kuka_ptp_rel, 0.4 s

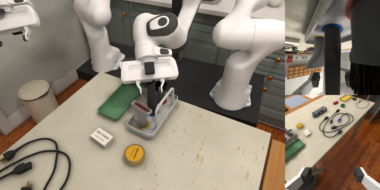R joints -25 -38 9 156 68 51 87, 477 -381 261, 59 51 -63, 62 -78 -6, 80. L joints -16 -41 76 158 -32 36 115, 374 108 113, 73 44 -53, -52 86 0, 48. Camera 855 353 599, -63 -37 -69, -45 89 -6

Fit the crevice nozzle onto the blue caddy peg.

R: PTP_REL {A1 0.01, A2 0.09, A3 0.04, A4 -0.05, A5 0.02, A6 -0.05, A7 0.00}
L: PTP_REL {A1 12.25, A2 -7.65, A3 -4.55, A4 -1.97, A5 14.73, A6 10.17, A7 -12.01}
L: GRIP(80.0)
